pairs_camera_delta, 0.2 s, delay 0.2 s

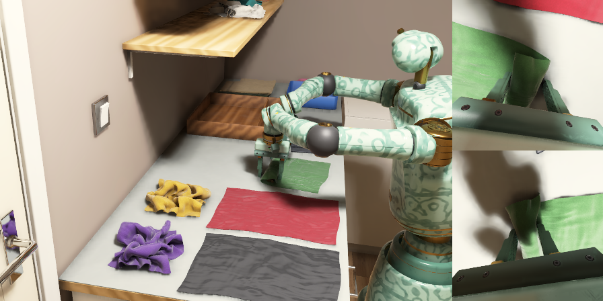R 193 23 1794, -16 90 41, 96 24 -15, 37. L 151 82 1667, -3 92 39, -97 -12 20, 59. Base. Camera 740, 3 -92 -39

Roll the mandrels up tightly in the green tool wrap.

R: position x=-4 y=+2 z=+2 rotation rx=-1.5 ry=+2.5 rz=-6.0 grip=+1 | L: position x=-5 y=+0 z=+1 rotation rx=+0.1 ry=+0.0 rz=+0.0 grip=-3 | base forward=+0 left=+0 turn_left=+0.0
